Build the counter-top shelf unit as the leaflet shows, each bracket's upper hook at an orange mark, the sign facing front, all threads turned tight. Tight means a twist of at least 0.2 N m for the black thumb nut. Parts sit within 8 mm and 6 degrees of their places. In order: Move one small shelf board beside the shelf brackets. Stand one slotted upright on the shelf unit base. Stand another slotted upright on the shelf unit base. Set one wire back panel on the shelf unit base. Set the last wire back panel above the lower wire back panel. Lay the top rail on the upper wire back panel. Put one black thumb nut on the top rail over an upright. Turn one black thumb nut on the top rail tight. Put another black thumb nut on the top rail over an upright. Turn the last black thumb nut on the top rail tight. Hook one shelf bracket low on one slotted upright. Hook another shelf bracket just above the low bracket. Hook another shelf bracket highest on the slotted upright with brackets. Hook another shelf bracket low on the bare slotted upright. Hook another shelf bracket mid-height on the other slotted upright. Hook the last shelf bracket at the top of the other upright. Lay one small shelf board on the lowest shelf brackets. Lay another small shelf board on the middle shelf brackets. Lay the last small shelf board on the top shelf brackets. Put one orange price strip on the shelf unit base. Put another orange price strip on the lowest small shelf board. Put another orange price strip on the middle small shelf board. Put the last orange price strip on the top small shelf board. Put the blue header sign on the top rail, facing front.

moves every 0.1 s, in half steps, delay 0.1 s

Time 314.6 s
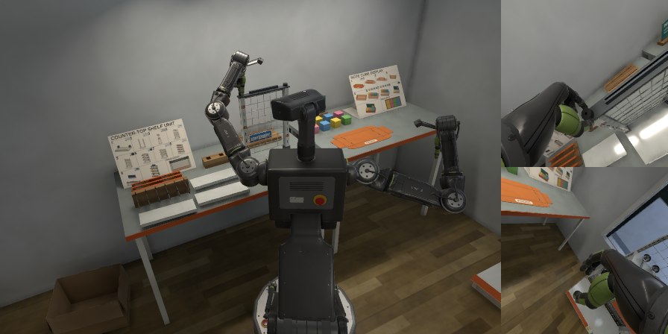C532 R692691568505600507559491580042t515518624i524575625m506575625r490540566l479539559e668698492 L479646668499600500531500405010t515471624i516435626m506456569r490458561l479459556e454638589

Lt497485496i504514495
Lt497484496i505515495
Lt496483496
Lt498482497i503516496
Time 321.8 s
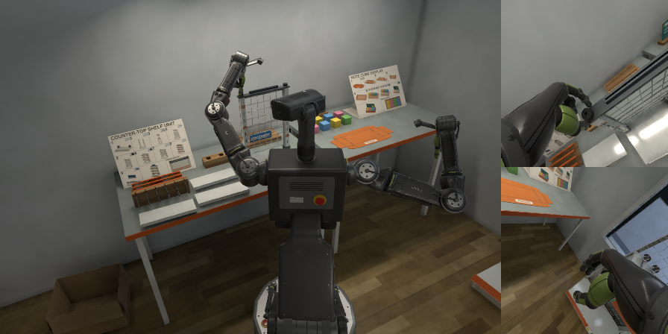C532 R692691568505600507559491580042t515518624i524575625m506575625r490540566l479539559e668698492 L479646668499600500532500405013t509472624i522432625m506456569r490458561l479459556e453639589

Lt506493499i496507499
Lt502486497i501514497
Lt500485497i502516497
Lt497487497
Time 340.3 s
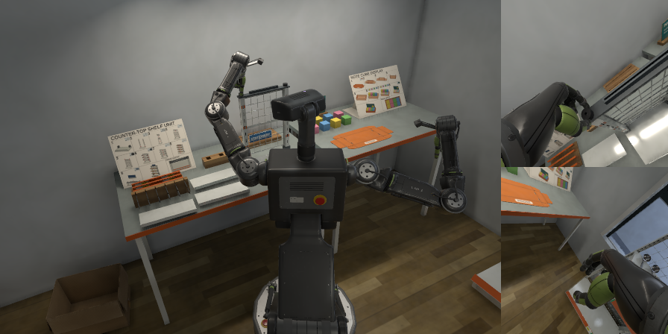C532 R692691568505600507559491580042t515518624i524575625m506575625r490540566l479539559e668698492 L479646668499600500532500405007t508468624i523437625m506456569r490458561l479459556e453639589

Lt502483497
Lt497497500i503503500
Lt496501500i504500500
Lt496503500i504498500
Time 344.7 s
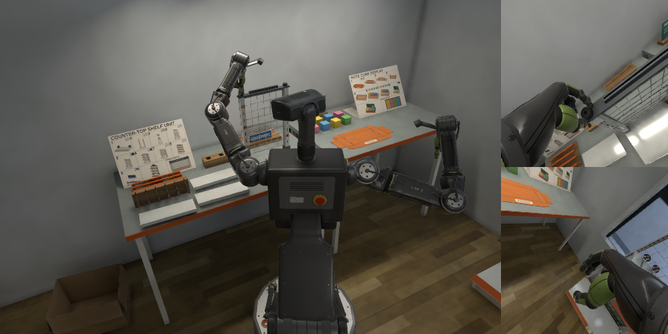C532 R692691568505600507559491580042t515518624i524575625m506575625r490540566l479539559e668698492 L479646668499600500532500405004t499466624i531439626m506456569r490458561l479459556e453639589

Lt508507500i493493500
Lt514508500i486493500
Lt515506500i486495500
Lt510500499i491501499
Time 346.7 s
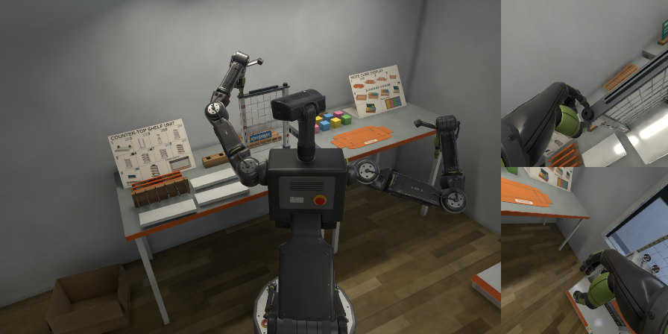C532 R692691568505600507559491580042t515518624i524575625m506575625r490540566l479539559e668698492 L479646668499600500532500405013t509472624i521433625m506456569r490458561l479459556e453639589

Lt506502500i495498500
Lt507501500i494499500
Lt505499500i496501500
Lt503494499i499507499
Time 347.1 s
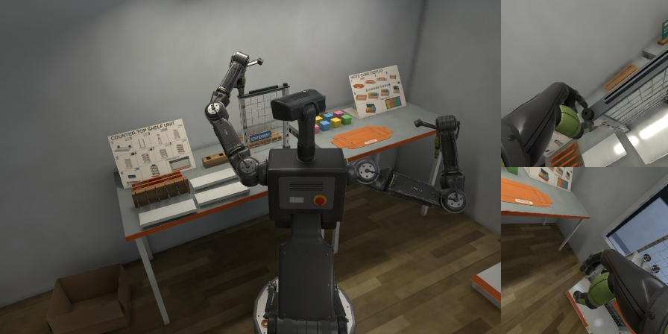C532 R692691568505600507559491580042t515518624i524575625m506575625r490540566l479539559e668698492 L479646668499600500532500405015t516474624i515431626m506456569r490458561l479459556e453639589

Lt501487498i501513498
Lt501484497i502516497
Lt497487497i502514497
hold
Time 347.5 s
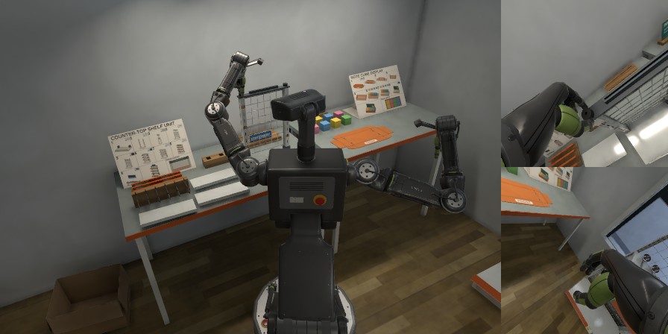C532 R692691568505600507559491580042t515518624i524575625m506575625r490540566l479539559e668698492 L479646668499600500531500405009t516470624i516436626m506456569r490458561l479459556e453639589

hold
Li502513496
Lt499487496
hold
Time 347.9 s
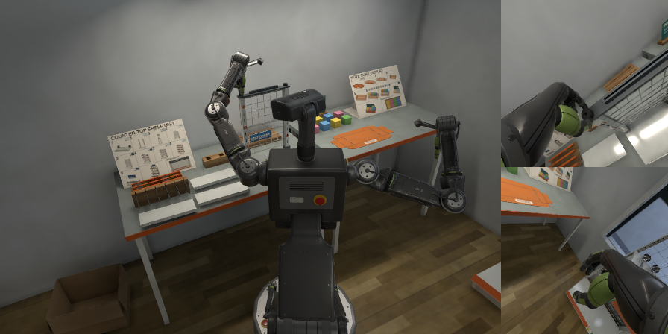C532 R692691568505600507559491580042t515518624i524575625m506575625r490540566l479539559e668698491 L479646668499600500532500405009t516470624i516435626m506456569r490458561l479459556e453639589

hold
hold
hold
Lt501489497i501510497
Lt501497499i500503499
Lt501504500i500496500
Lt500505500i500496500
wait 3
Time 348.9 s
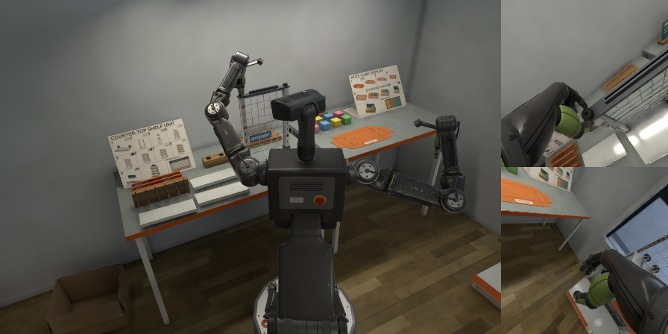C532 R692691568505600507559491580042t515518624i524575625m506575625r490540566l479539559e668698492 L479646668499600500532500405016t516475624i516431626m506456570r490458561l479459556e453639589

hold
Lm500500502r500500501
Li499500500r500502504l500501503
Lm500500502l500502503
Lt500495500i500506500m500501503r500501503l500501503
hold
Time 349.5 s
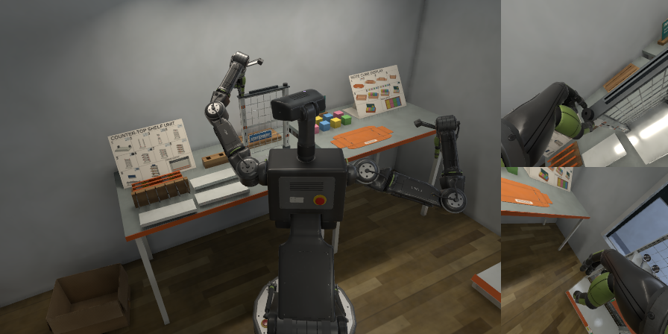C532 R692691568505600507559491580042t515518624i524575625m506575625r490540566l479539559e668698492 L479646668499600500532500405015t516474624i515432626m506456572r490460565l478461559e453639589

Li500507500
Lt499500500i500503499
Lt500496499i501507498l501500499
Lt500491498i501510497m500500497r500500497l501500497
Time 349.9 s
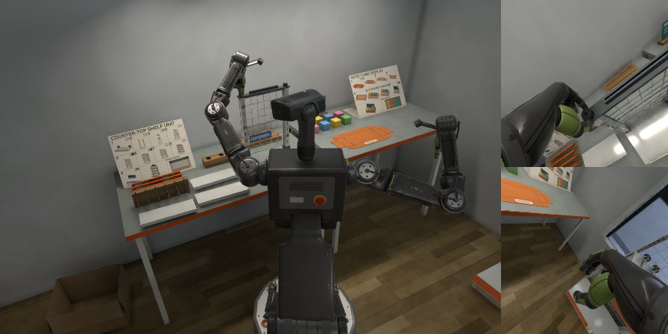C532 R692691568505600507559491580042t515518624i524575625m506575625r490540566l479539559e668698491 L479646668499600500531500405011t515472624i515436626m507457574r490460566l479461559e453639589

Lt501488497i502512497
Lm500500497r500500497
Lt501488497m500500497r500500497l501500498
Lm500500497l501499498
Lm500500497r500500497l500500498
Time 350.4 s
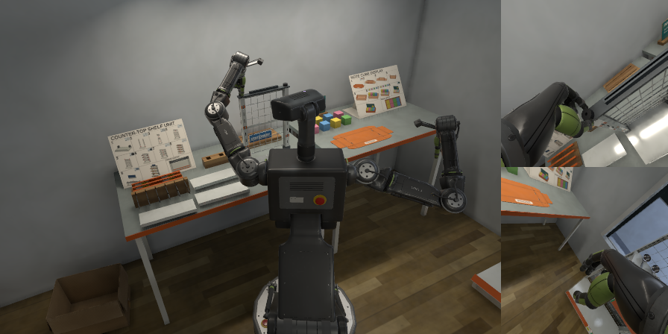C532 R692691568505600507559491580042t515518624i524575625m506575625r490540566l479539559e668698492 L479646668499600500531500405009t515471624i516437626m507457569r490460561l479460555e453639589

Li501512496m500500497r500500497l500500498
hold
Lm500500497r500499497l500499498
hold
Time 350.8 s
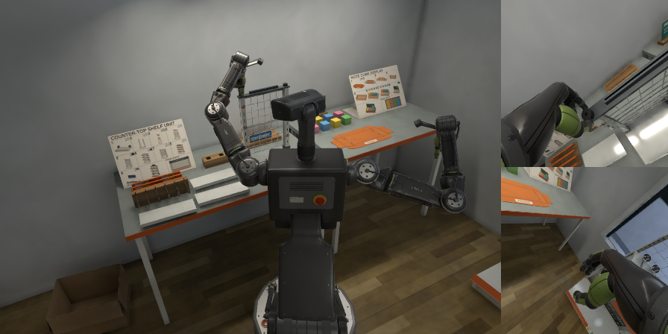C532 R692691568505600507559491580042t515518624i524575625m506575625r490540566l479539559e668698492 L479647668499600500531500405010t515471624i515437625m507456564r490459557l478459552e453639589

hold
Lt502488497m500499498r500499499l500499499
hold
hold
Li502511497m500499499r500499499l500499499
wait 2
Lt501491498i501509498m500500501r500500501l500500501
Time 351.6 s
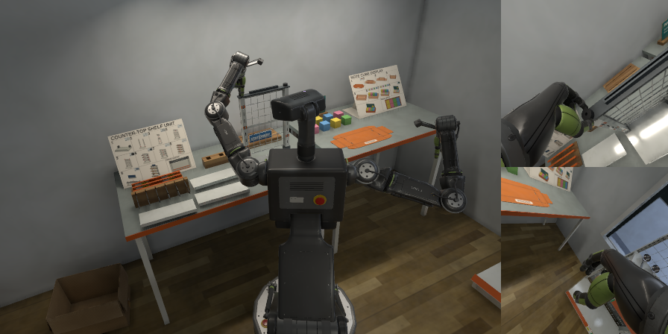C532 R692691568505600507559491580042t515518624i524575625m506575625r490540566l479539559e668698492 L479646668499600500531500405010t516471624i515436626m507455563r490458556l478458551e453639589

Lt500502500i500498500m500501502r500501502l500501502
Lt500505500i500496500m500501503r500501503
Li499496500m500500503r500501503l501501502
Lt501503500m500500503
Lr500500502l501500502
Lt502500500m500500502
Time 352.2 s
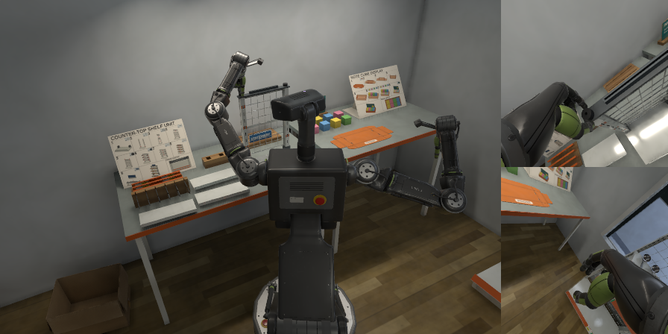C532 R692691568505600507559491580042t515518624i524575625m506575625r490540566l479539559e668698492 L479646668499600500532500405017t516476624i515432626m507456567r490459561l479459555e453639589

Lt501496499i500504499
Lt501489498i502511498r500500501l500500501
Lt500484497i502516497m500500501
Lt497486498i503515497r500500501
Lm500500501
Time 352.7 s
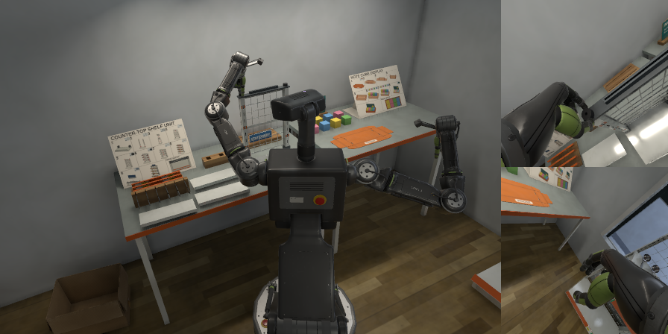C532 R692691568505600507559491580042t515518624i524575625m506575625r490540566l479539559e668698492 L479646668499600500531500405010t517471624i515436626m507456568r490459561l478459555e453639589

Lt496487497i503515496
Lt496486496i503515495
Li504516495r500500501l500500501
Lt497485497i505516495m500500501
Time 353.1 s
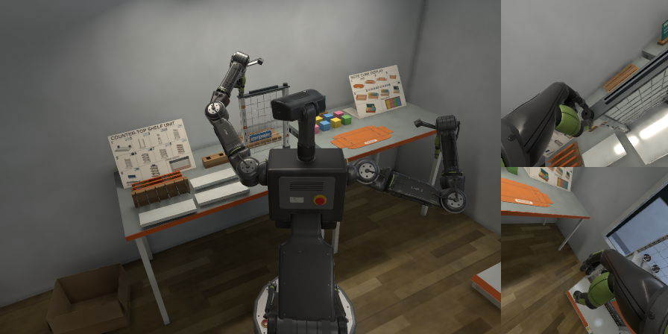C532 R692691568505600507559491580042t515518624i524575625m506575625r490540566l479539559e668698491 L479646668499600500532500405009t512470624i519437626m507456569r490459562l478459556e453639589

Lt498484497i504516495
Lt499483497i502517495
Lt501483497
Lt496497500i502504500
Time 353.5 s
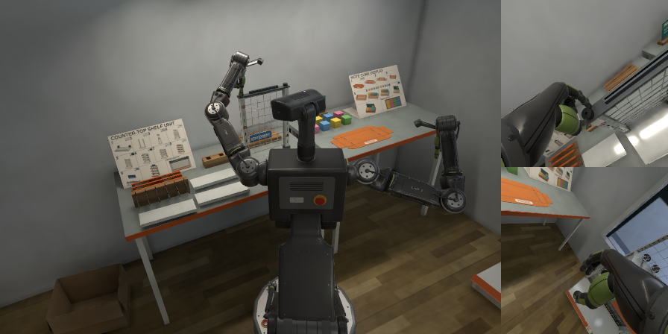C532 R692691568505600507559491580042t515518624i524575625m506575625r490540566l479539559e668698492 L479646668499600500532500405002t504466624i528441626m507456570r490459563l478459556e453639589

Lt495501500i502500499
Lt495503500i503499499
Lt498504500i500497499
Lt506507500i495493500
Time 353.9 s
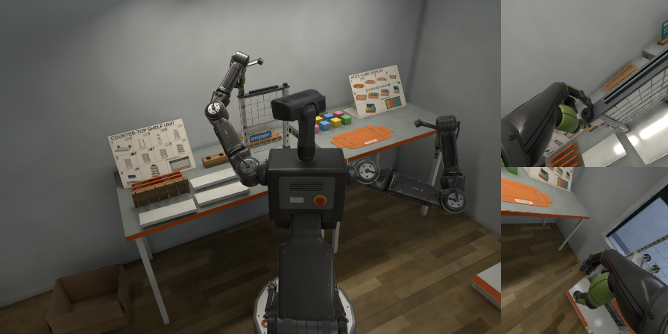C532 R692691568505600507559491580042t515518624i524575625m506575625r490540566l479539559e668698492 L479647668499600499532500405004t499467624i531441625m507456570r490459563l478459556e453639589

Lt513508500i487492500
Lt516506500i485494501
Lt512501499i490500500
Lt506493499i496507499
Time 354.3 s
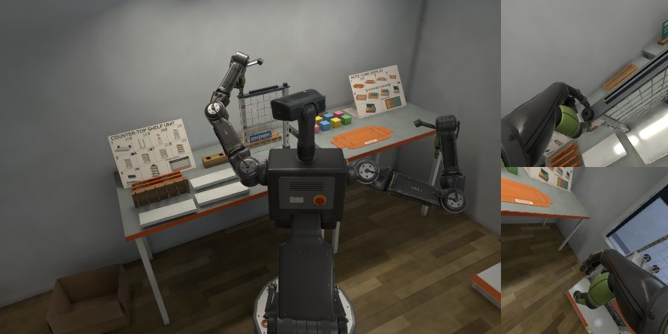C532 R692691568505600507559491580042t515518624i524575625m506575625r490540566l479539559e668698492 L479647668499600500532500405016t513475625i517432626m507456570r490459563l478459556e453639589

Lt502487497i501514497
Lt500485497i502516496
Lt497487497
Li503515496
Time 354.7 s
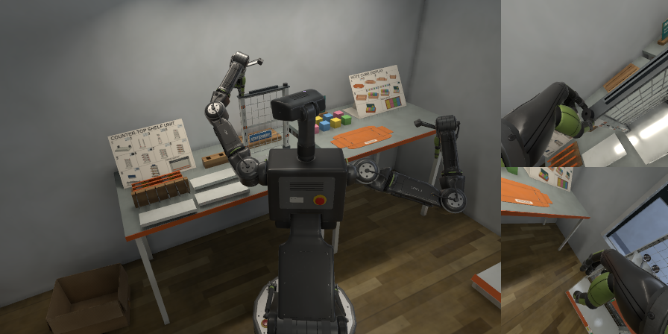C532 R692691568505600507559491580042t515518624i524575625m506575625r490540566l479539559e668698492 L479646668499600500532500405010t516471624i515436626m507456570r490459563l478459556e453639589

Lt496486497i504515496
Lt497485497i505515496
Lt497484497
Lt498483497i503516495
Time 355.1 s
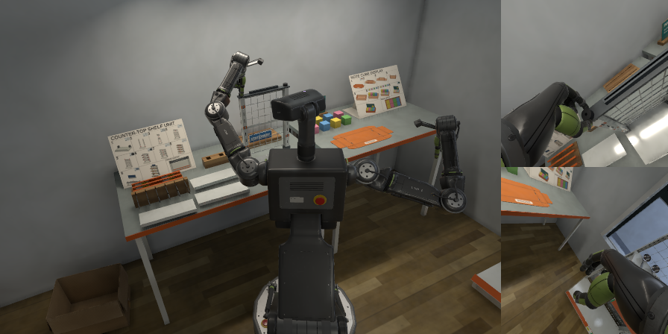C532 R692691568505600507559491580042t515518624i524575625m506575625r490540566l479539559e668698491 L479646668499600500532500405009t510470624i520437626m507456570r490459563l478459556e453639589

Lt500483497i502516495
Li501517495
Lt503484497
Lt496500500i503502500
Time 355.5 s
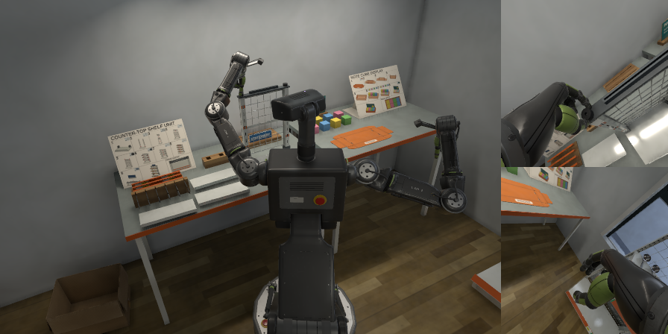C532 R692691568505600507559491580042t515518624i524575625m506575625r490540566l479539559e668698492 L479646668499600500532500405002t503465624i527441626m507456570r490459563l478459556e453639589

Lt495503500i505499499
Lt497504500i503498499
Lt503506500i498494500
Lt510508500i490492500
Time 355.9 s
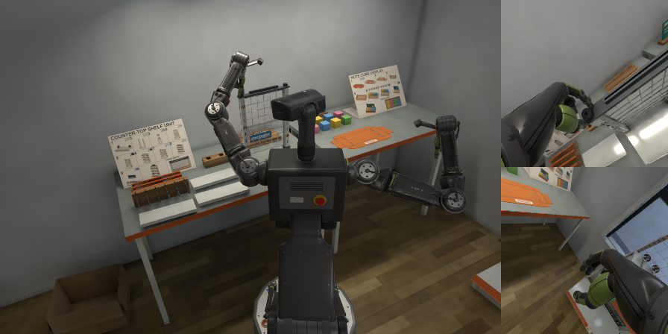C532 R692691568505600507559491580042t515518624i524575625m506575625r490540566l479539559e668698492 L479646668499600500532500405005t499468624i531440625m507456570r490459563l478459556e453639589

Lt515507500i485493500
Lt514504500i488497500
Lt508497499i493504499
Lt503489498i499512498
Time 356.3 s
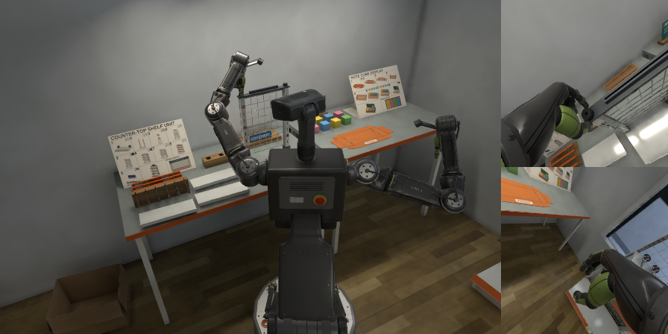C532 R692691568505600507559491580042t515518624i524575625m506575625r490540566l479539559e668698492 L479646668499600500532500405016t515475624i516433625m507456570r490459563l478459556e453639589

Lt501484497i502516497
Lt497487497i502514497
hold
Lt496487497i503514496
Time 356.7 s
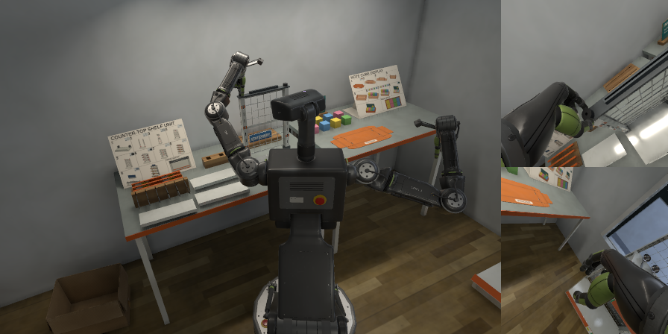C532 R692691568505600507559491580042t515518624i524575625m506575625r490540566l479539559e668698491 L479646668499600500531500405009t516471624i515437626m507456570r490459563l478459556e453639589

Li504514496
Lt496485497i505515496
Lt497484497i504515496
Lt498483497i504516495
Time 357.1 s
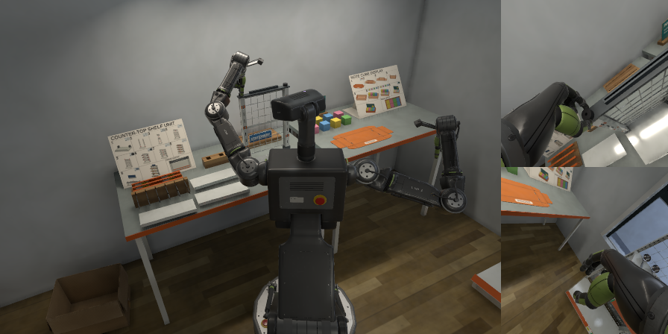C532 R692691568505600507559491580042t515518624i524575625m506575625r490540566l479539559e668698491 L479646668499600500531500405008t510470624i520438626m507456570r490459563l478459556e453639589

Lt500483497i502516495
Li500516495
Lt496498500i502503500
Lt495501500i504500500
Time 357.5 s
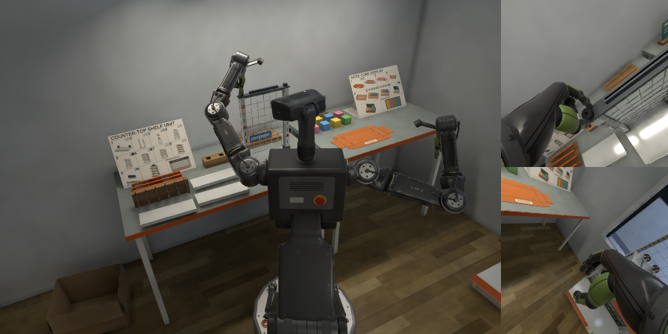C532 R692691568505600507559491580042t515518624i524575625m506575625r490540566l479539559e668698492 L479646668499600500532500405002t504466624i528441626m507456570r490459563l478459556e453639589

Lt495502500i503498500
Lt500505500i500496500
Lt507508500i492493500
Lt514508500i486492500
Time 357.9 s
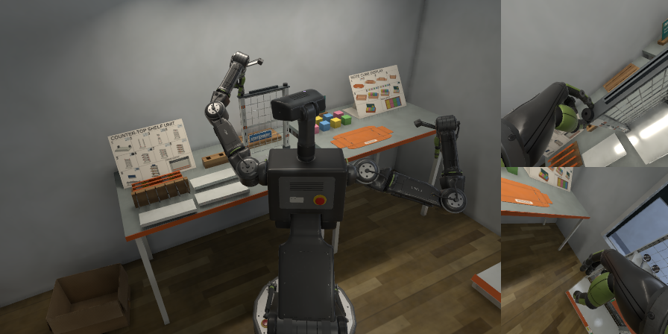C532 R692691568505600507559491580042t515518624i524575625m506575625r490540566l479539559e668698492 L479647668499600500532500405008t502470625i529438626m507456570r490459563l478459556e453639589

Lt515506500i486494500
Lt511500499i492501499
Lt505492498i497509498
Lt501485497i501515497
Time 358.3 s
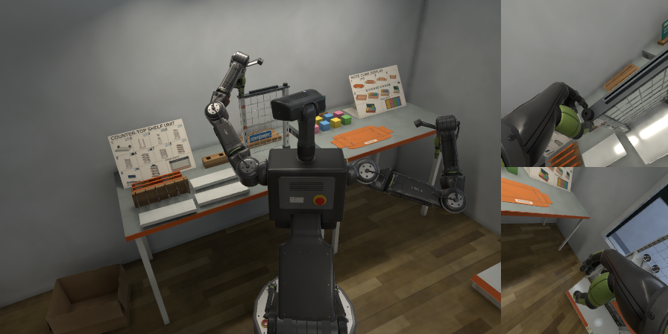C532 R692691568505600507559491580042t515518624i524575625m506575625r490540566l479539559e668698492 L479646668499600500532500405015t516474624i516434626m507456570r490459563l478459556e453639589

Lt497486497i502515496
hold
Lt497487497i503514496
L497500498t497486497i504514496
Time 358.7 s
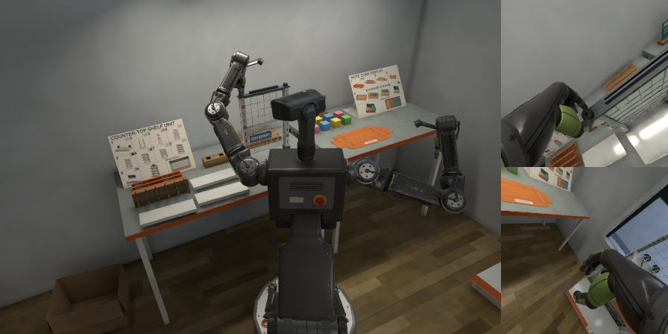C532 R692691568505600507559491580042t515518624i524575625m506575625r490540566l479539559e668698492 L479646668499600500531500405010t515471624i515437625m507456570r490459563l478459556e453639589

Lt496485497i504515496
Lt496485497i505516496
Lt496484497
Lt497483497i503517495
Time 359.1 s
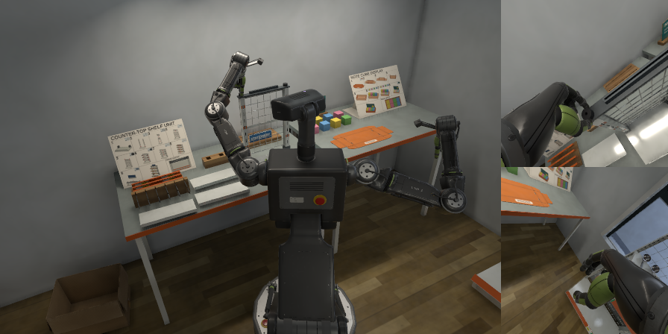C532 R692691568505600507559491580042t515518624i524575625m506575625r490540566l479539559e668698492 L479646668499600500532500405008t511470625i522437626m507456570r490459563l478459556e453639589

Li500517495
Lt501487498i499514496
Lt499491498i499509497
Lt494497499i502503499
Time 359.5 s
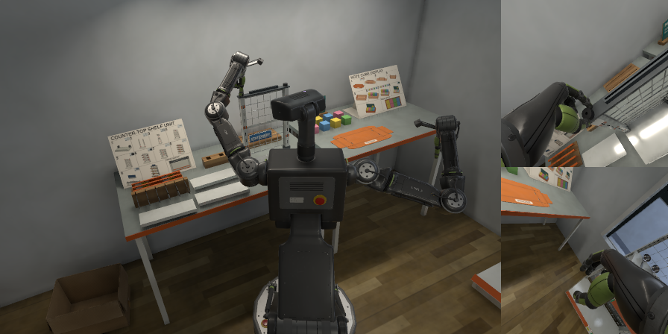C532 R692691568505600507559491580042t515518624i524575625m506575625r490540566l479539559e668698492 L479646668499600500532500405005t507468625i528440626m507456570r490459563l478459556e453639589

Lt491500499i504500499
Lt495503499i502497499
Lt503506500i495493500
Lt511508500i489492500
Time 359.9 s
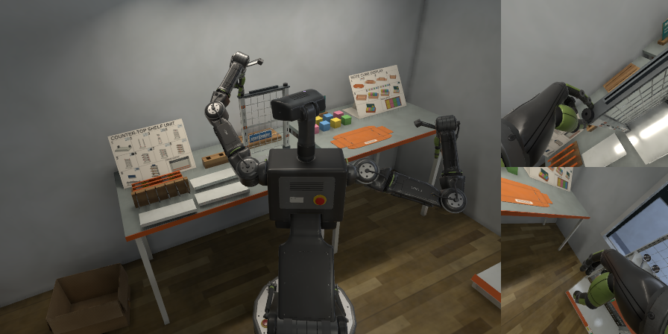C532 R692691568505600507559491580042t515518624i524575625m506575625r490540566l479539559e668698491 L479647668499600499532500405006t500469624i531440625m507456570r490459563l478459556e453639589

Lt514506500i486494500
Lt499499500i501501500
Lt502500500i498499500m500501503r500500502l500501501
Lt504501500i497498500m499501505
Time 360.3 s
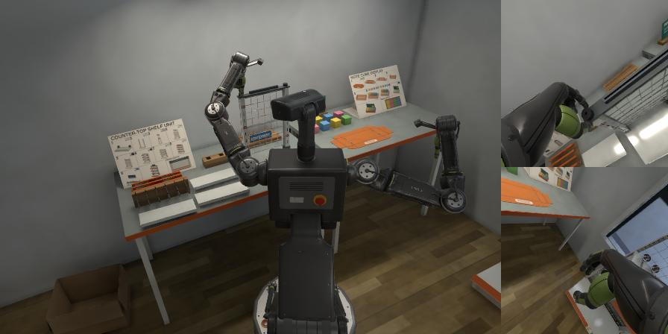C532 R692691568505600507559491580042t515518624i524575625m506575625r490540566l479539559e668698492 L479647668499600500531500405014t509474625i522434626m507456570r490459563l478459556e453639589

Lt507500500i492498500l500500501
L498486499500498500500t504507499i496493500r500500502l500500501
L498468499500496500500i498494500
L500468500500492500500r500501501l501501502
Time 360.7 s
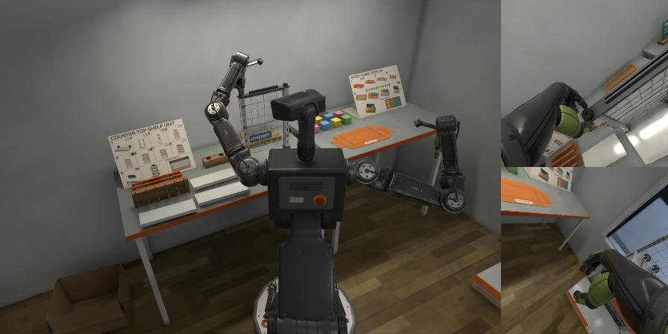C532 R692691568505600507559491580042t515518624i524575625m506575625r490540566l479539559e668698492 L479644668499600499533500406021t515478624i516427626m506457575r490459566l478460558e456637589

L502482501500488500500
L501494503500488500500l501501501
hold
hold
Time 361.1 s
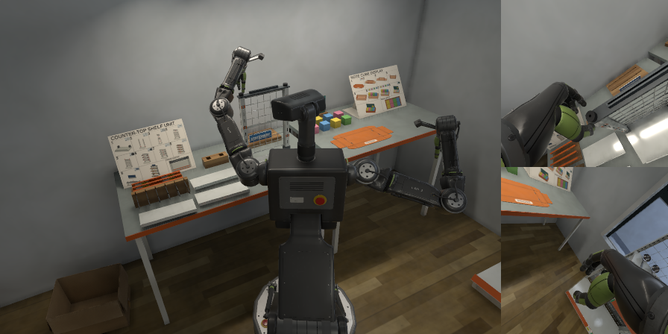C532 R692691568505600507559491580042t515518624i524575625m506575625r490540566l479539559e668698492 L480641669499600499539500408024t514481624i515426626m506457575r490460566l479461559e459635590

hold
hold
Lt500501501i500498501m500500501
Lt500508502i501490502m500499513
Lt500519502i504480501m499483537
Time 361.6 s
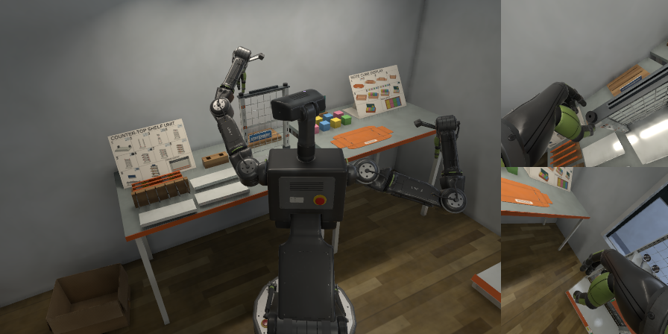C532 R692691568505600507559491580042t515518624i524575625m506575625r490540566l479539559e668698492 L479641669499600499540500408032t514485625i516419627m506457582r490460566l479461559e459635590

Lt501527499i507475498m499460547
Lt501524497i506480497m500445535
Li505487497m502452515
Lm501472502
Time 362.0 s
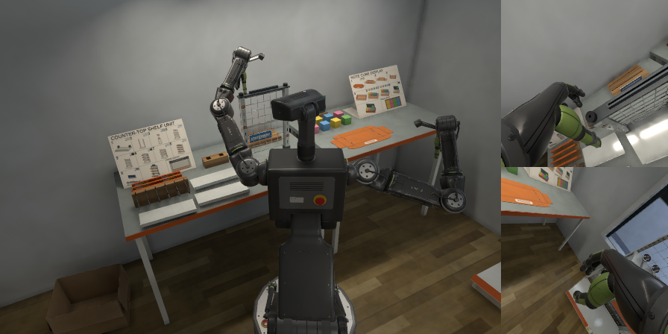C532 R692691568505600507559491580042t515518624i524575625m506575625r490540566l479539559e668698492 L479641669499600499539500408095t515511624i522396625m506406625r490460566l479461559e459635590

Lm501488500
Lt500499500i501501501m500501500
Lt500488501i500516501m500512500
Lt500485501
